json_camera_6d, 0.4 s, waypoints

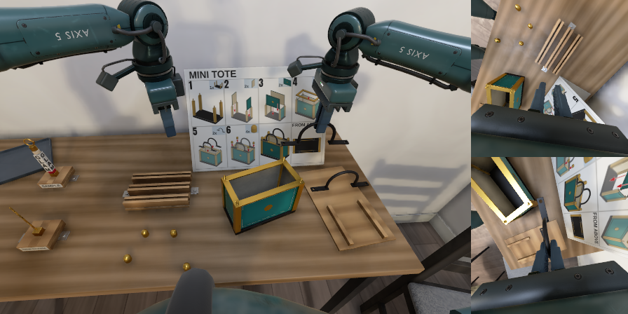R 204 -75 543, 0 72 69, -4 -69 72, 7. L -148 -65 505, 0 73 69, -39 -63 67, 17. Base. Head -9 43. Camera 522, 0 -73 -69
{"right": {"position": [0.204, -0.075, 0.543], "rotation": [-0.999, 0.023, -0.030, -0.037, -0.689, 0.724], "gripper": 0.007}, "left": {"position": [-0.148, -0.065, 0.505], "rotation": [-0.923, 0.268, -0.277, -0.386, -0.634, 0.670], "gripper": 0.017}, "base": [0.000, 0.000, 0.000], "head": [-0.154, 0.758]}

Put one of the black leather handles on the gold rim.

{"right": {"position": [0.076, -0.048, 0.493], "rotation": [-0.945, 0.226, -0.238, -0.328, -0.652, 0.683], "gripper": 0.000}, "left": {"position": [-0.148, -0.065, 0.505], "rotation": [-0.923, 0.268, -0.277, -0.386, -0.634, 0.670], "gripper": 0.017}, "base": [0.000, 0.000, 0.000], "head": [-0.155, 0.758]}
